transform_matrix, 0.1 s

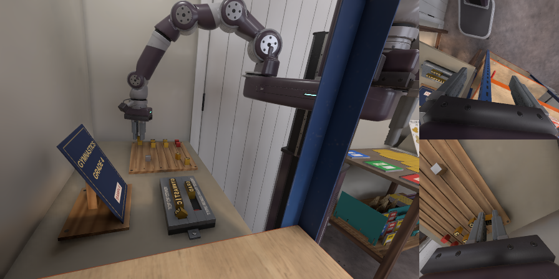R 434 -448 911, -1 0 -100, 75 -66 0, 17. L 269 207 1111, 0 0 -100, 0 100 0, 94. Base. Camera 672 307 1166, -60 -74 -30, -79 60 11
right matrix: 0.659 0.752 -0.010 0.434 0.752 -0.659 -0.005 -0.448 -0.010 -0.004 -1.000 0.911; gripper: 0.017
left matrix: -1.000 0.000 0.003 0.269 0.000 1.000 0.002 0.207 -0.003 0.002 -1.000 1.111; gripper: 0.094
base: 0.000 0.000 0.000

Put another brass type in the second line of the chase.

right matrix: 0.649 0.761 -0.018 0.434 0.761 -0.649 0.003 -0.430 -0.010 -0.016 -1.000 0.925; gripper: 0.010
